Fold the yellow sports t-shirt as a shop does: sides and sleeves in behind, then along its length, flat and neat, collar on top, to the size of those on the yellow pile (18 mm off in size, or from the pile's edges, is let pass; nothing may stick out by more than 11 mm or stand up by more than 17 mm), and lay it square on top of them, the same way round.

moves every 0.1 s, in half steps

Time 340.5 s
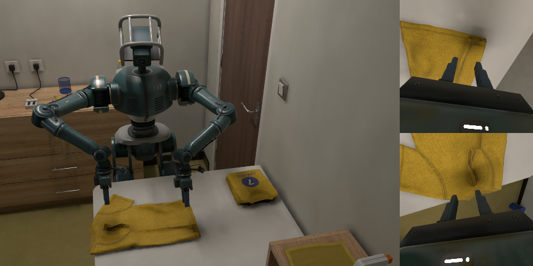C530 R407789596507596472528471409040e338706633 L491790595507596472523471407039e537713662

R499472524509510498500 L491470523508500501500
L496492508
L500502500
R502500499
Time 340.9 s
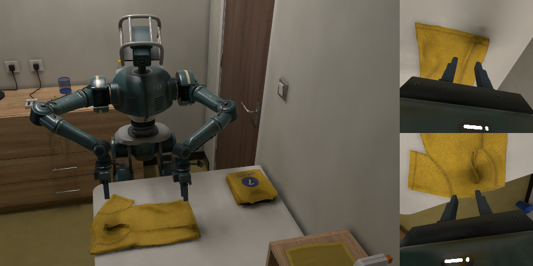C530 R407786599506597475523474406040e337705634 L490786598507597475523474406039e538711663

R503502495 L500502503
R513518466504500502500 L499506511501500502500
R523536434510502502500 L500512518505500503500
R528544421511502501500 L501516523507500502500
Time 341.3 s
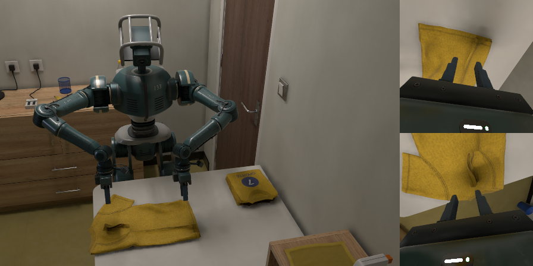C530 R410790592505597478523478405040e343707630 L490787601506597477523476406039e538712663

R526544426510500502500 L499516524507500502500
R521542435510500502500e563528473 L498516525507500502500
R518540443510500502500e562526477 L499516524
R514542449510500502500 L499516524506500500500e504500502
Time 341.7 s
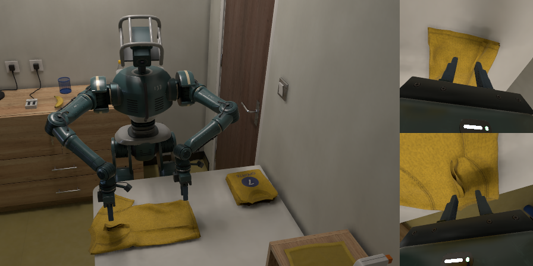C530 R414799577503599486523486404040e357713624 L490791606504598481524480405039e540714665

R512542456510500502500 L500514521507500502500
R509542458511500504500 L497514518507500502500
R509542464511500504500 L500516518507500502500
R507542474513500502500 L500516518507500502500
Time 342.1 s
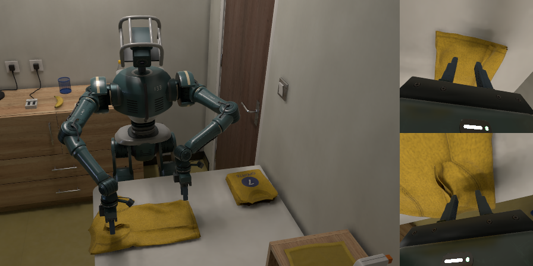C530 R417808568501600495524495403040e370722621 L489794610503599486524485404039e540714665

R501538483510500502500 L500516521506500500500
R498536501506500500500 L498518523506500500500
R494532518 L498518523504500502500
R492518528 L500516521504500502500
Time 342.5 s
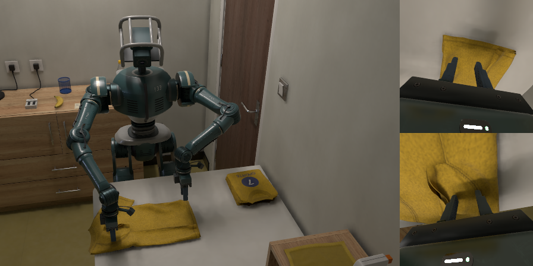C530 R417815568500600501524501403040e375728622 L489797614502599489524489404039e541716666

R491506533 L498516520504500502500
R491500536 L500516518506500500500
R488500539 L500514516506500500500
R488498539 L500512516
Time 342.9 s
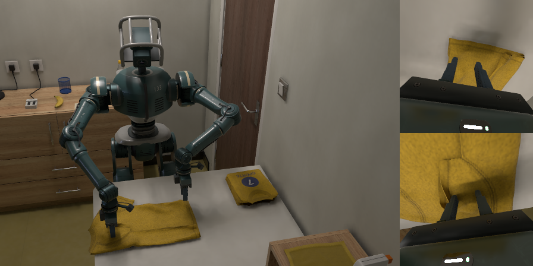C530 R415817576500600500524500403040e368726622 L489801618501600493524493403039e542718667

R488500542 L499512514504500502500
R491500542 L500512513504500502500
R492498543 L499512511506500500500
R492490543501498502500 L500512513
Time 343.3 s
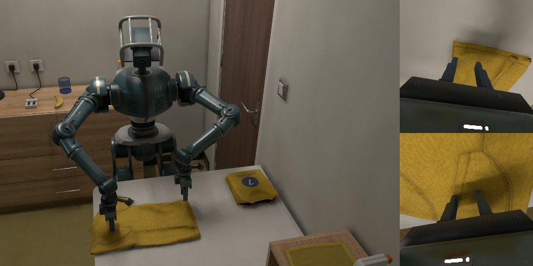C530 R413816585500600500524500403040e361723623 L489803621501600496524496403039e542719667

R492480543501496502500 L499512511503500500500
R493470545500496500500 L501512510
R494466549500496500500 L499510508503500500500
R494466555500494500500e471468509 L499510508
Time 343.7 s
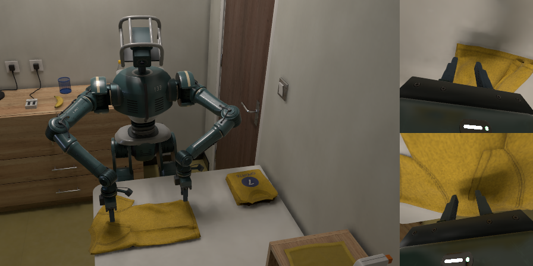C530 R411811595500600500526500404040e354718625 L489806623501600498524498403039e542720667

R493468560501490502500 L501510507501500502500
R494472568501490502500 L501508507501500502500
R492474575500490500500 L501508507
R492474577500490500500 L500506506503500500500
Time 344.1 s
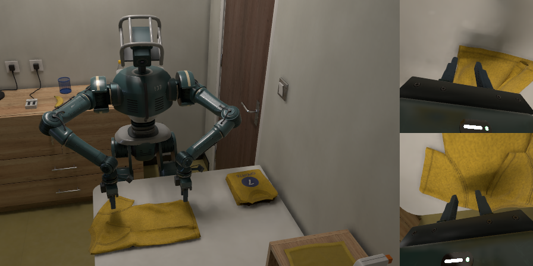C530 R410804609500600499533499406040e347712628 L489808625500600499524499403039e543721668

R492476577503492500500 L500506503
R497486549
R500496518500498500500 L500502500
hold
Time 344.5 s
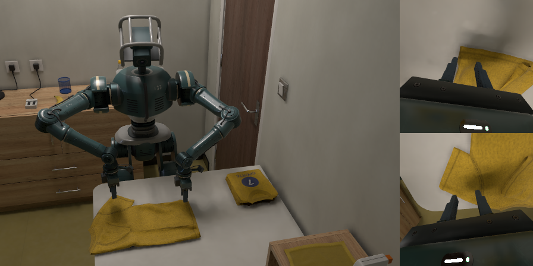C530 R409801620500600500537500407040e343711630 L489809625500600500524500403039e542722668

hold
R497510521503500500497
R495522541503498500496e500504500
R495528546500496500500e502510499
